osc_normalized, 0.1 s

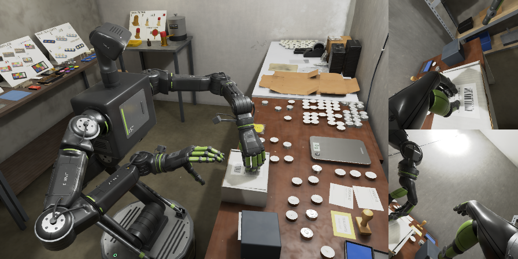R 470 -156 199, 86 9 -51, 48 22 85, 96, tips 15 -12 123, 21 106 124, 4 106 125, -12 107 122, -28 104 102. L 542 19 88, 0 0 -100, -58 81 0, 15, tips 15 -32 124, 21 -62 125, 4 -61 125, -13 -62 122, -27 -64 109. Base. Camera 724 -755 761, -38 76 -54, 91 40 -8

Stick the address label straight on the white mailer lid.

[0.000, 0.000, 0.000, 0.000, 0.000, 0.000, -0.99, 0.000, 0.000, 0.000, 0.000, 0.000, 0.000, 0.000, 0.000, 0.000, 0.000, 0.000, 0.000, 0.000, 0.000, 0.000, 0.001, -0.001, 0.033, 0.000, 0.000, 0.000, 0.68, 0.000, 0.000, 0.000, 0.000, 0.000, 0.000, 0.000, 0.000, 0.000, 0.000, 0.000, 0.000, 0.000, 0.000, 0.000, 0.000, 0.000, 0.000]
